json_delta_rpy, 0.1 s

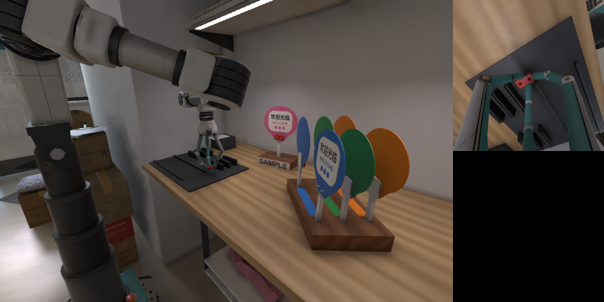R 492 -89 867, 0 0 -100, -48 87 0, 20, tips 0 -17 198, 13 8 198, -14 9 199. Base. Camera 5 -786 1209, 61 73 -31, 76 -65 -4

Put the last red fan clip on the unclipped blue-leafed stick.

{"arm": {"position": {"x": -0.3, "y": -1.5, "z": 7.0}, "rotation": {"roll": -0.4, "pitch": -0.2, "yaw": 0.0}, "grip": 0.03}}
